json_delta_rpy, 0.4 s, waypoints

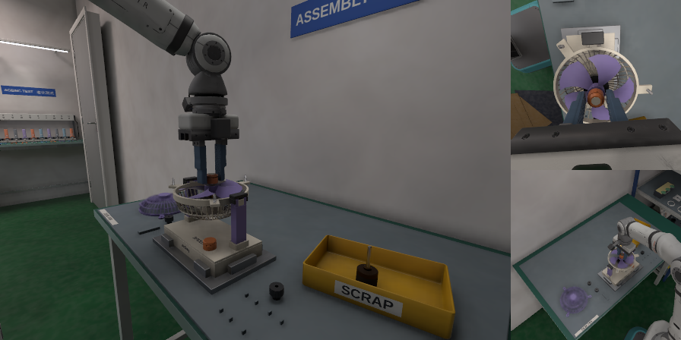R 467 -254 166, -1 0 -100, 98 -22 -1, 32. Base. Camera 98 -593 275, 83 53 -19, 54 -84 1

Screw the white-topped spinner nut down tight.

{"arm": {"position": {"x": 0.1, "y": 0.1, "z": 0.5}, "rotation": {"roll": 0.0, "pitch": 0.1, "yaw": 6.9}, "grip": 0.15}}
